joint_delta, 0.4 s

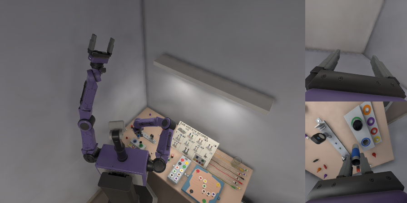R joints 119 11 52 103 -56 -57 51, 457 9 136, 12 10 -99, -68 74 -1, 25. L joints 164 5 80 25 65 3 -20, 340 89 1160, 36 -32 87, 69 -54 -48, 94. Torso joints 744. Base. Camera -432 -293 1577, 67 12 -73, 16 -99 -1

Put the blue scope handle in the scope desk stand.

R501449513516490522526475 L502498493498508499500500 B500500500
